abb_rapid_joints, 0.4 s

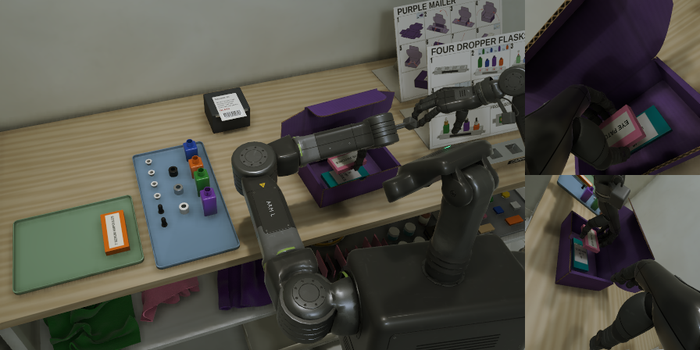R joints 73 42 -26 86 92 -92 -45, 567 -240 972, 21 13 -97, 23 96 18, 92, tips 15 -8 124, 21 97 127, 4 101 125, -12 101 121, -28 101 104. L joints 101 12 -86 93 53 -98 92, 558 -14 894, 3 1 -100, -97 -25 -3, 48, tips 16 -11 124, 22 -74 125, 4 -74 125, -12 -74 122, -27 -69 109. Torso joints 180. Base. Camera -340 371 1838, 67 -11 -73, -15 -99 2
T_ROB_R: MoveAbsJ [73.3,42.2,-25.8,86.2,91.7,-91.9,-45.5], vmax, fine, tool0;
T_ROB_R: g_MoveTo 91.6;
T_ROB_R: Set_thumb [15.0,-7.5,124.2];
T_ROB_R: Set_index [20.9,96.7,126.9];
T_ROB_R: Set_middle [4.3,101.3,124.9];
T_ROB_R: Set_ring [-12.2,101.5,121.5];
T_ROB_R: Set_little [-28.3,101.3,104.0];
T_ROB_L: MoveAbsJ [101.4,11.5,-85.7,93.2,53.0,-97.8,92.0], vmax, fine, tool0;
T_ROB_L: g_MoveTo 47.8;
T_ROB_L: Set_thumb [15.9,-11.4,124.4];
T_ROB_L: Set_index [21.8,-74.3,125.3];
T_ROB_L: Set_middle [4.4,-74.1,125.0];
T_ROB_L: Set_ring [-12.3,-73.8,121.8];
T_ROB_L: Set_little [-27.3,-68.7,109.4];
Set_torso [180.0];
Set_base [0.0,0.0,0.0];

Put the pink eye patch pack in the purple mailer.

T_ROB_R: MoveAbsJ [73.3,42.3,-25.8,86.4,91.8,-91.9,-45.4], vmax, fine, tool0;
T_ROB_R: g_MoveTo 91.7;
T_ROB_R: Set_thumb [15.1,-8.3,123.7];
T_ROB_R: Set_index [21.0,101.5,125.2];
T_ROB_R: Set_middle [4.3,100.8,124.7];
T_ROB_R: Set_ring [-12.2,101.4,121.5];
T_ROB_R: Set_little [-28.3,101.3,104.3];
T_ROB_L: MoveAbsJ [96.0,9.7,-89.5,89.2,47.2,-92.4,93.4], vmax, fine, tool0;
T_ROB_L: g_MoveTo 33.3;
T_ROB_L: Set_thumb [16.4,-51.4,113.4];
T_ROB_L: Set_index [20.8,-51.8,119.5];
T_ROB_L: Set_middle [4.7,-60.7,121.2];
T_ROB_L: Set_ring [-12.2,-68.2,120.8];
T_ROB_L: Set_little [-27.3,-68.5,109.4];
Set_base [0.1,0.1,0.0];
